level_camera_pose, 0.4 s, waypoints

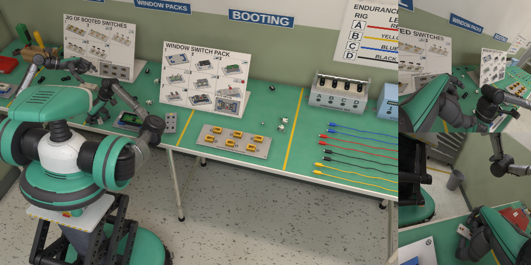R -556 1342 1272, 1 100 0, -91 1 -41, 20, tips 17 22 106, 17 72 107, 6 43 74, -10 40 66, -22 39 59. L -575 1134 1376, 69 57 -44, -54 -1 -84, 48, tips 15 -4 124, 15 -90 125, 6 -43 74, -10 -40 66, -22 -39 60. Base. Camera 1338, -4 75 66, 100 6 0
R361836568501600500409501459020t500500500i500500500m500500500r500500500l500500500 L356783594569557456446499416048t500500500i500500500m500500500r500500500l500500500 B500500500

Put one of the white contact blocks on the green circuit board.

R361835568501600500409501458012t500504500i500492501m500500499r500500499 L356784594569558457448499415048m500500499l500499499
